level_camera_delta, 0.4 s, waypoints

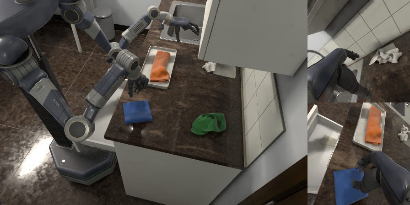R -68 761 658, -14 95 -27, 46 30 83, 31, tips 15 24 124, 24 70 125, 6 70 125, -10 40 66, -22 39 60. L 220 718 1053, 50 87 -2, -87 50 4, 96, tips 15 12 123, 24 -104 125, 6 -106 125, -10 -41 65, -21 -39 59. Base. Camera 1761, 3 79 62, 100 -3 0

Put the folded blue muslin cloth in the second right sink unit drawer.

R509499476503554498499t500499500i500501500m500501500r500500500l500500500 L500500500t500501500i500498499m500501500r500500500l500500500 B500500500
